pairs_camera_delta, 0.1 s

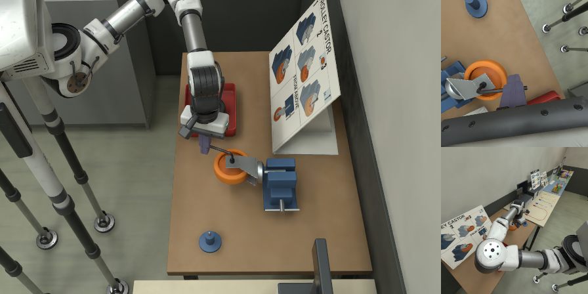R -40 4 1230, -2 68 74, -95 -23 19, 0. Camera 1150, -3 -58 -81

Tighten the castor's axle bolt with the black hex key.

position x=+4 y=-9 z=-19 rotation rx=-8.5 ry=-2.2 rz=+1.9 grip=+17
